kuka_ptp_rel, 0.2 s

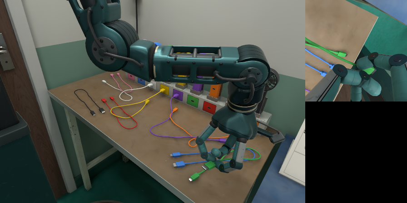R joints 60 11 82 11 -84 127, 224 -314 77, -43 5 -90, -89 12 43, 15, tips 0 30 104, 9 5 134, -7 4 134. Torso joints 831. Base. Camera -111 -419 439, 64 58 -50, 68 -73 1

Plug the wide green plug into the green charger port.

PTP_REL {A1 -1.93, A2 -0.14, A3 1.35, A4 -0.68, A5 -2.17, A6 -4.20}
GRIP(0.0)
